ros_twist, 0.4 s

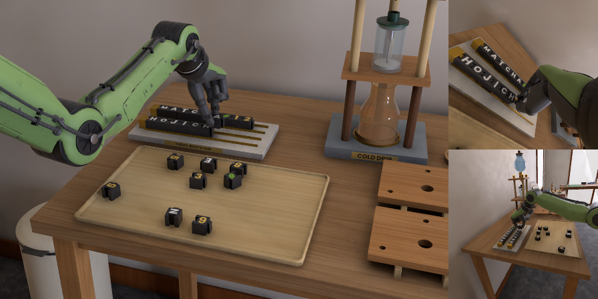R 691 -212 64, 5 -24 -97, 98 21 -1, 9, tips 15 30 124, 15 63 125, 7 45 63, -10 42 56. Base. Camera -245 -778 596, 76 44 -49, 50 -87 0

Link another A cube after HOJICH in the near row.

twist: {linear: {x: 0.004, y: -0.002, z: -0.003}, angular: {x: 0.00, y: 0.00, z: 0.00}}
gripper: {position: 0.000}
thumb: {thumb_x: 0.000, thumb_y: 0.000, thumb_z: 0.000}
index: {index_x: 0.000, index_y: 0.000, index_z: 0.000}
middle: {middle_x: 0.000, middle_y: 0.000, middle_z: 0.000}
ring: {ring_x: 0.000, ring_y: 0.000, ring_z: 0.000}
cmd_vel: {linear: {x: 0.000, y: 0.000}, angular: {z: 0.000}}
